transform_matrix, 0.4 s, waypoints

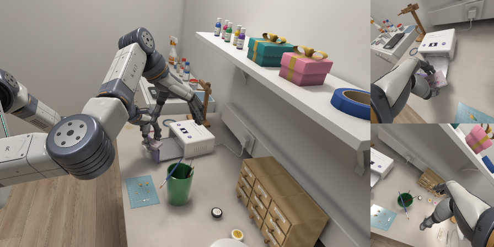R 526 -26 359, 0 0 -100, 100 0 0, 96, tips 15 -12 123, 21 106 124, 4 106 125, -13 107 122, -28 104 102. L 518 237 109, 17 -16 -97, -68 -73 0, 42, tips 15 -19 124, 24 -76 125, 6 -76 125, -10 -43 56, -22 -42 51. Camera 352 -606 689, 29 82 -49, 96 -28 10
right matrix: 0.001 1.000 0.000 0.526 1.000 -0.001 0.001 -0.026 0.001 0.000 -1.000 0.359; gripper: 0.096; thumb: 0.015 -0.012 0.123; index: 0.021 0.106 0.124; middle: 0.004 0.106 0.125; ring: -0.013 0.107 0.122; little: -0.028 0.104 0.102
left matrix: 0.715 -0.678 0.169 0.518 -0.660 -0.735 -0.156 0.237 0.230 0.000 -0.973 0.109; gripper: 0.042; thumb: 0.015 -0.019 0.124; index: 0.024 -0.076 0.125; middle: 0.006 -0.076 0.125; ring: -0.010 -0.043 0.056; little: -0.022 -0.042 0.051

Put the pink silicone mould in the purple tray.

right matrix: 0.000 1.000 0.000 0.526 1.000 0.000 0.001 -0.026 0.001 0.000 -1.000 0.359
left matrix: 0.804 -0.560 0.198 0.587 -0.546 -0.828 -0.124 0.318 0.234 -0.008 -0.972 0.107; gripper: 0.028; thumb: 0.016 -0.032 0.122; index: 0.023 -0.067 0.124; middle: 0.006 -0.071 0.124
